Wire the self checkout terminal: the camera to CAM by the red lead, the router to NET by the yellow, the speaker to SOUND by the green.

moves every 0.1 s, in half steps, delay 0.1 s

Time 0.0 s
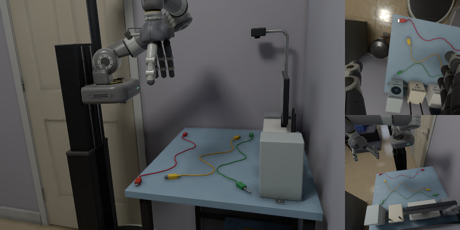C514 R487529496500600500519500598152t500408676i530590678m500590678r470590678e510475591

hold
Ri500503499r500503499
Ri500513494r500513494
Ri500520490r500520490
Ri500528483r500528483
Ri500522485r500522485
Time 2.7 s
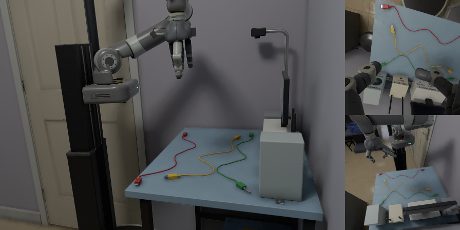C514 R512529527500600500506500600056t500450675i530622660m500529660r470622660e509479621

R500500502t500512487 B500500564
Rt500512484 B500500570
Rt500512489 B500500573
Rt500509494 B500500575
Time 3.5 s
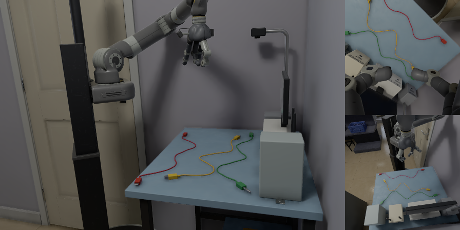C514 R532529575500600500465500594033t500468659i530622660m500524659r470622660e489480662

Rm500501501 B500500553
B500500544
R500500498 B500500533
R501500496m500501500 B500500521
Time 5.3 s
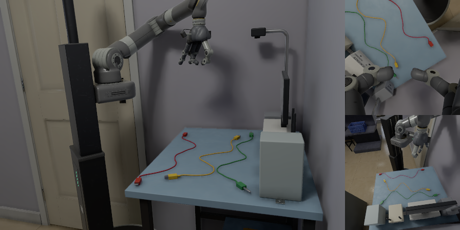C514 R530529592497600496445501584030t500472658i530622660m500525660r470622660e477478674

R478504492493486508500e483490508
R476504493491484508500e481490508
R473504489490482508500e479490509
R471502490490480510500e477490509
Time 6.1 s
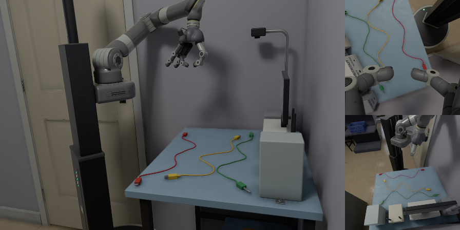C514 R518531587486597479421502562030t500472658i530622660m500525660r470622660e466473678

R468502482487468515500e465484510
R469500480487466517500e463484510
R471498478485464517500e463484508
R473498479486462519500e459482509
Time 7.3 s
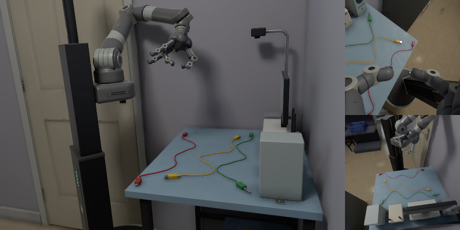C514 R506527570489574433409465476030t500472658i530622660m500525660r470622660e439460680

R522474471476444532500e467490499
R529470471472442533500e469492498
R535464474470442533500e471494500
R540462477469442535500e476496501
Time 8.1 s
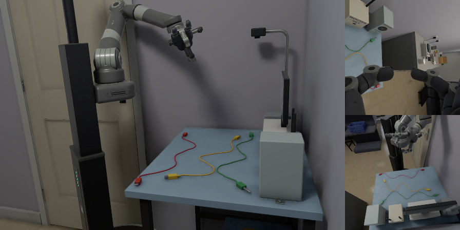C514 R522511559528543414485414452030t500472658i530622660m500525660r470622660e429455679

R553468509461442545500e489504504
R553476517459442546500e489506506
R551482528459440548500e489506506
R550492540460440550500
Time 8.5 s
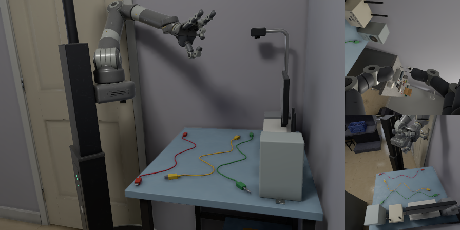C514 R536504563555532423539408490030t500472658i530622660m500525660r470622660e426455679

R546500552458438552500
R539508559456436552500
R533518567456434552500
R527524576454434553500e485506505
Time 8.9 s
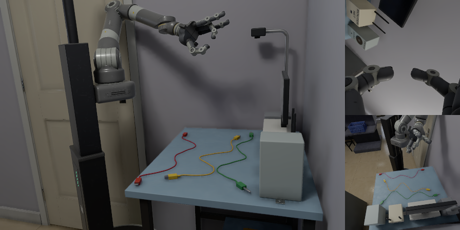C514 R546506577574537444564437544030t500472658i530622660m500525660r470622660e423455679

R515528581452432551500e485508505
R504536583452428551500e482500500
R493540583454428551500e483496496
R480544580453426549500e483494496
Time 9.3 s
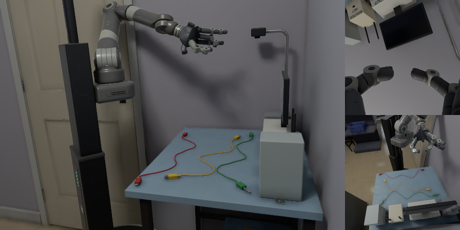C514 R547515597580552470542486589030t500472658i530622660m500525660r470622660e419456680

R467544577453424549500e480494494
R454546569455424547500e480494494
R441546560457426546500e482492494
R431544550461426545500e484492493
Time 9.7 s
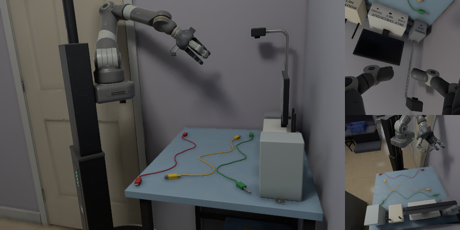C514 R539524611570570490491523597030t500472658i530622660m500525660r470622660e414456679

R427538540467430544500e488494492
R422532527470436543500e494494493
R421524515477444544500e503492495
R429514503485460544500e515492495
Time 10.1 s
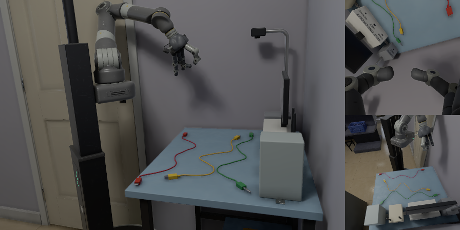C514 R521533620546589500436533570030t500472658i530622660m500525660r470622660e411455678

R448500489492484541500e534492495
R477488478498510531500e549492498
R503482475502530520500e553494497
R518482478504540511500
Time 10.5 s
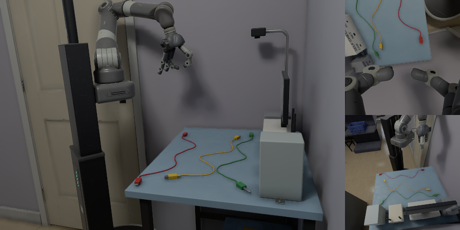C514 R511532616520598498427516567030t500472658i530622660m500525660r470622660e419454678

R522484481506542507500
R524484480505540503500
R527486482504540501500
R527488484504538501500
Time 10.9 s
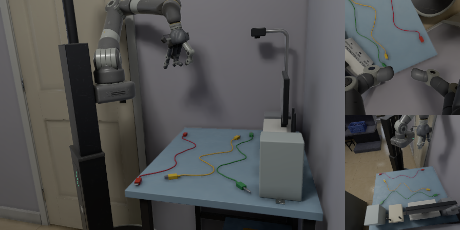C514 R515529613516599496448511585030t500472658i530622660m500525660r470622660e429453677

R527488482504536499500
R525488482504536499500
R523488483504536499500
R523490483504532499500
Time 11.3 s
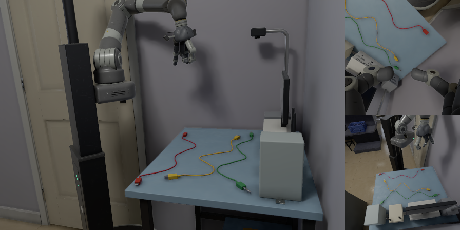C514 R521527609514599495475508596030t500472658i530622660m500525660r470622660e436453675

R521490485504530499500
R519490486503530497500
R517492486503528497500
R517492486504526499500
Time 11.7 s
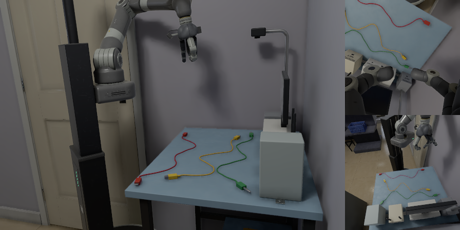C514 R526524605514599495499505600030t500472658i530622660m500525660r470622660e442453673

R517492486502526500500
R515492484502524500500
R514494487502522500500
R512494489502520500500
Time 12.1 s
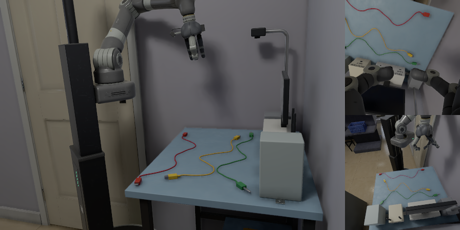C514 R529523602513599494518503598030t500472658i530622660m500525660r470622660e447453672

R512494489502518500500
R510494490502516500500
R508496490502514500500
R506496490502514498500
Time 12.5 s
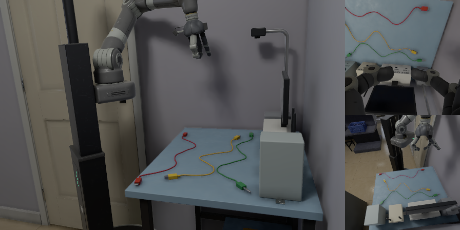C514 R532522600512599494533502594030t500472658i530622660m500525660r470622660e450452670

R507496492502512498500
R507496494502510500500
R505498497502508500500
R503500497500506500500
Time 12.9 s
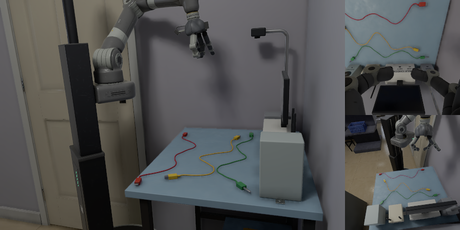C514 R533521599513599494540500592030t500472658i530622660m500525660r470622660e452452669

R502498498
hold
hold
hold
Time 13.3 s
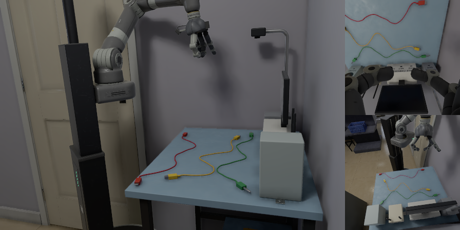C514 R534521598513599494542500591030t500472658i530622660m500525660r470622660e452452669

R500502500
R500508500
R500516500e497512497
R500524500e497522497
R500530500e500532498
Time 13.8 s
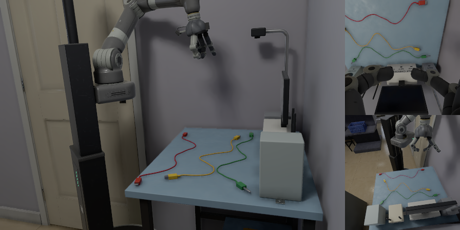C514 R534524598513599494542500591030t500472658i530622660m500525660r470622660e452455669

R500536500e500538500
R500544500e500542500
R500550498e502544502
R500548498e502544502
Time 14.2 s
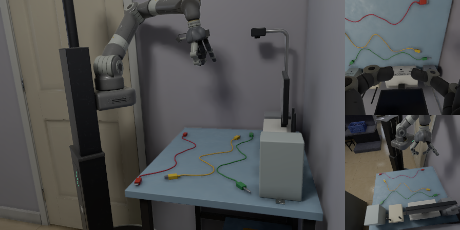C514 R534534598513599494542500591030t500472658i530622660m500525660r470622660e452464669

R500544500e500542502
R500540500e500540500
R500538500e500540500
R500540500e500540500
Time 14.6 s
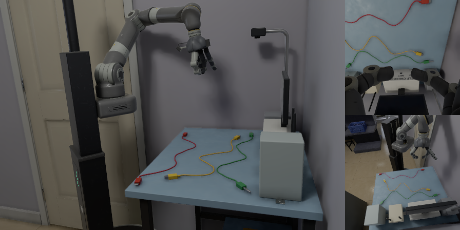C514 R534543598513599494542500591030t500472658i530622660m500525660r470622660e453474669

R500538500e500538500
R500536500e500538500
R500536500e500538498
R500540500e500540500
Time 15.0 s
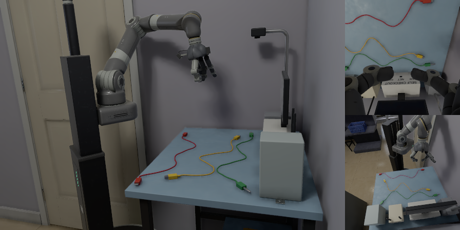C514 R534552598513599494542500591030t500472658i530622660m500525660r470622660e452482669

R500538500e500540500
R500540500e500540500
R500540500e500540500
R500538500e500540500
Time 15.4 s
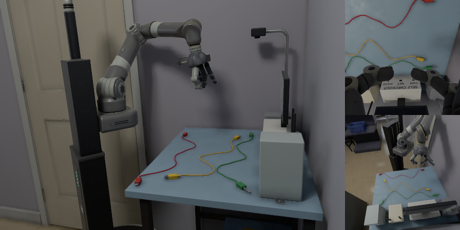C514 R534561598513599494542500591030t500472658i530622660m500525660r470622660e452491669

R500540500e500540500
R500540500e500540500
R500540500e500540500
R500538500e500538498
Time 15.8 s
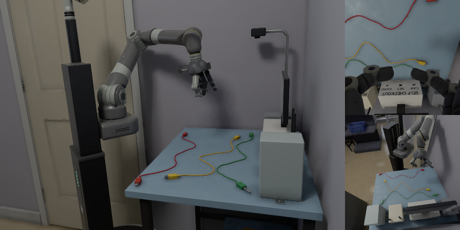C514 R534570598513599494542500591030t500472658i530622660m500525660r470622660e453500669

R500538500e500538500
R500538500e500538500
R500540500e500540500
R500540500e500540500
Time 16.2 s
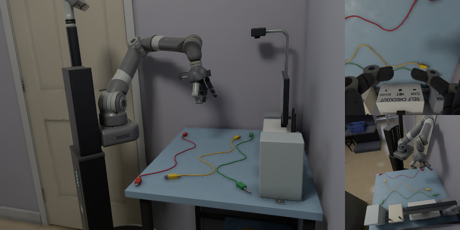C514 R534578598513599494542500591030t500472658i530622660m500525660r470622660e452509669

R500538500e500540500
R500538500e500540500
R500540500e500540500
R500540500e500540500
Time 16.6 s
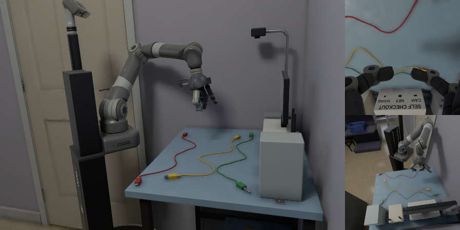C514 R534587598513599494542500591030t500472658i530622660m500525660r470622660e452518669

R500538500e500540500
R500532498e498538498
R500526498e497534497
R498518500e498524498
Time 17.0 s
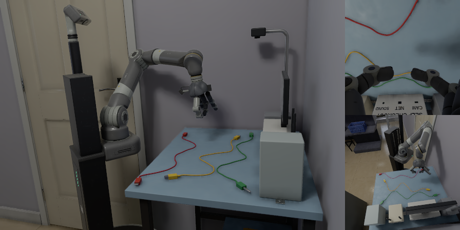C514 R534595598513599494542500591030t500472658i530622660m500525660r470622660e452526669

R500510500
R500504500
hold
hold
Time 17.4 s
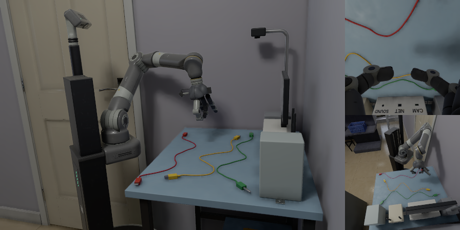C514 R534596598513599494542500591030t500472658i530622660m500525660r470622660e452527669

R511506502500490498500
R523512503499478494500
R536518505500464490500
R544522507499454488500
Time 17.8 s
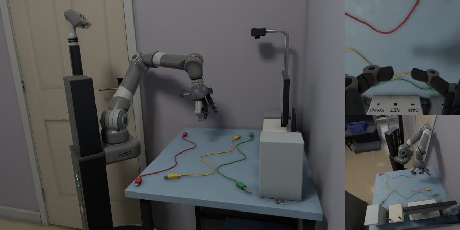C514 R537598599516599495531500595030t500472658i530622660m500525660r470622660e453527668

R551524507499450488500
R553526509501448485500
R552526505503446485500
R552524505505446485500
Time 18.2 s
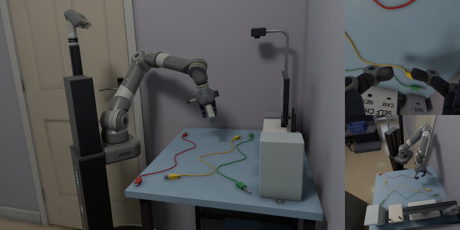C514 R549604601525597504491498600030t500472658i530622660m500525660r470622660e459524661

R555524507505448487500
R555524507507448486500e549496451
R554524505508446488500
R552524505510448490500
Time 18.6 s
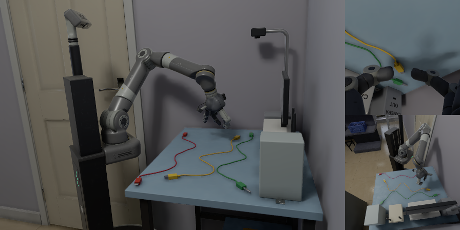C514 R562610603529593522447496585030t500472658i530622660m500525660r470622660e470523650

R550522506510452490500
R546520504508456490500
R533516503507468494500
R518510500505480497500
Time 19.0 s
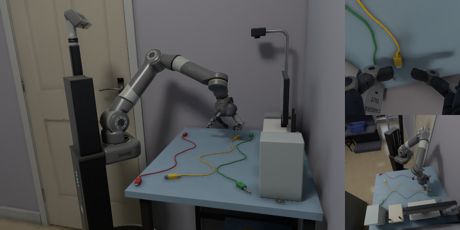C514 R572614604524590537422495563030t500472658i530622660m500525660r470622660e481526639

R508504500503492497500
hold
hold
hold
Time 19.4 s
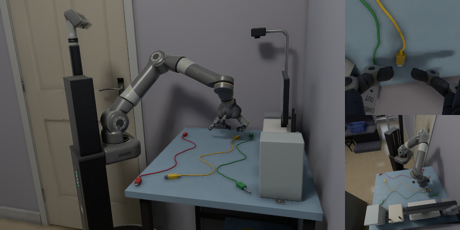C514 R573615604524589539420495560030t500472658i530622660m500525660r470622660e483526637

R501514504500502500500
R503528505500504500500
R506540507500506500500
R505544505500506500500
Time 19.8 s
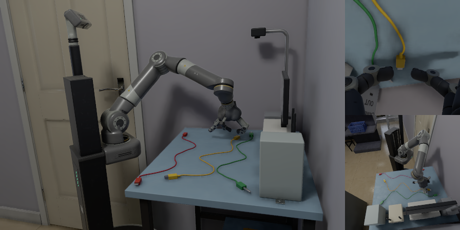C514 R574620605525589538422495562030t500472658i530622660m500525660r470622660e484528639

R503540503e515522513
R502532502
R500524500
R500514498
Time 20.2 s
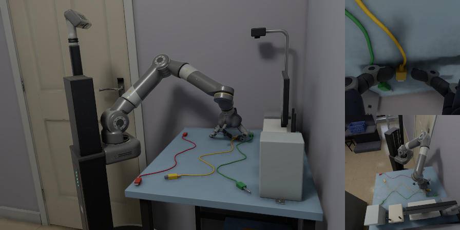C514 R575628606525589538423495563030t500472658i530623659m500525660r470622660e487532640

Ri500502498
Ri500502498
Ri500503497
hold
Rt500504500i500502498m500496500r500503497
R498504500t500505500m500495500
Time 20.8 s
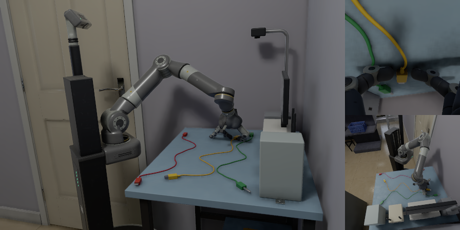C514 R575628605525589538423494563028t500473658i530623658m500525660r470622660e488532640

Rm500495500
Rt500503500i500501499m500495500
R498504500t500503500m500495500
Rm500495500
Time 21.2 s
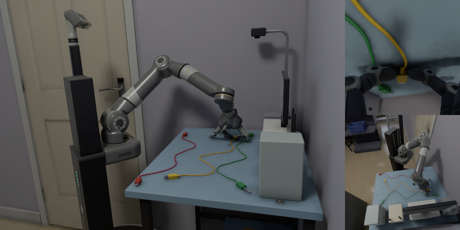C514 R575628605525589538423494563018t500477658i530623658m500519660r470621660e488532640

Rt500503500m500495500
Rt500499500m500499500
Rt500504497i500499500m500492495r500502498
Rt500510494i500496503m500483489r500498501
Rt500514492i500492506m500478486r500495504
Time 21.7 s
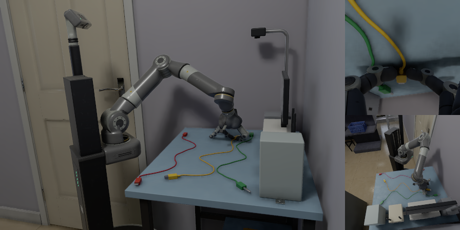C514 R574628605524589539423494563014t500478657i530622659m500516659r470619662e488532640

Ri500490508r500493505
Rt500516492i500489508m500477487r500495504
Ri500489508r500497502
R502506500497500495500t500516491i500504497m500477486r500506496
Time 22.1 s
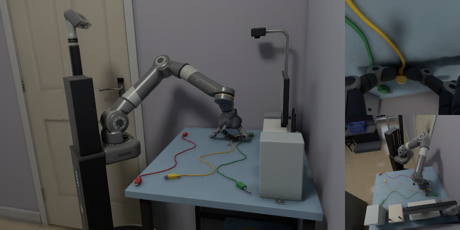C514 R574628606523589539423492563013t500479658i530619662m500515660r470609670e488532639

Ri500507493r500505496
Ri500509492m500476485
Ri500509492r500505496
Ri500507493
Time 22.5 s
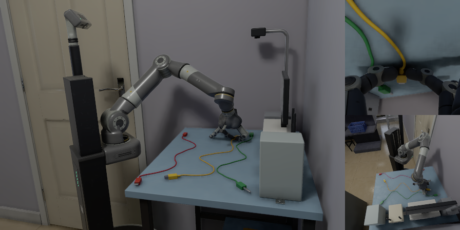C514 R574628605525589538423494564013t500479658i530625656m500516660r470609669e488532640

Ri500501499r500506496
Ri500497503
hold
hold
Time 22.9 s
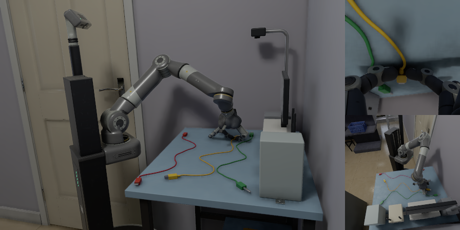C514 R574628605526589538423495563013t500479658i530626656m500516660r470614666e487532641

Ri500494505r500506495
hold
Ri500495504r500507494
Ri500495504r500508493
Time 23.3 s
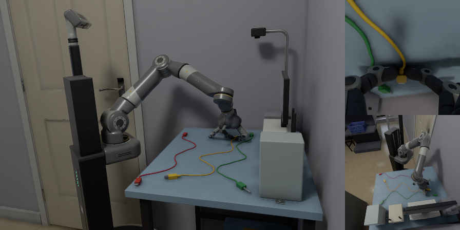C514 R574628605525589538423495563013t500479658i530625656m500516660r470620661e487532640

R502500500
R502480500
R501454496500504498500
R499442484500520498500i500495504r500501499
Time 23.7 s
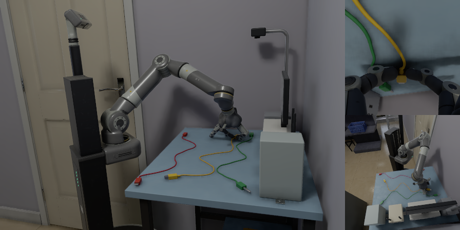C514 R575623605526589537424495564013t500479658i530621660m500516660r470626656e485530640

R498446470498536498500i500495504
R500462461498546498500i500495504
R499480457498554498500i500496504r500501499e478498529
R499488457498556498500e483506536
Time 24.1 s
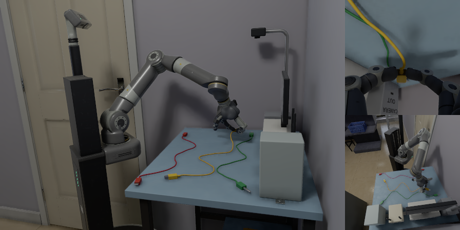C514 R574615596538589525450497586013t500479658i530616664m500516660r470626656e479526644

R501492457498554498500i500500501e487510535
R501496455498554500500e493516536
R501500457496554501500
R501502457496554501500
